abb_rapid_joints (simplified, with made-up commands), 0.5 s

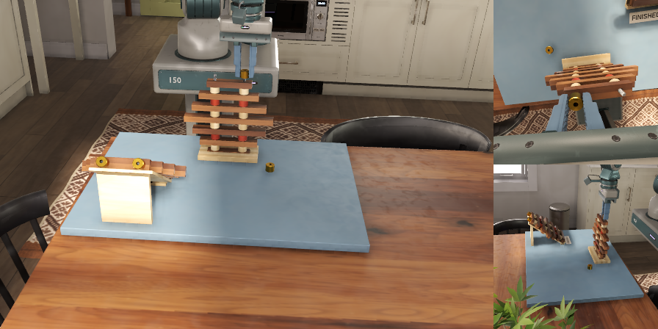R joints -9 11 13 126 -4 42 -152, 425 133 997, 0 0 -100, -6 -100 0, 20. Torso joints 536. Camera 1604 166 1402, -88 -2 -48, -3 100 3
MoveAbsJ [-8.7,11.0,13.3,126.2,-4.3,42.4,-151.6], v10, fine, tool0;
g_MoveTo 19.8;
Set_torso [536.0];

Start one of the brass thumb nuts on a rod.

MoveAbsJ [-9.6,11.5,12.4,126.5,-4.3,41.6,-146.1], v10, fine, tool0;
g_MoveTo 0.3;
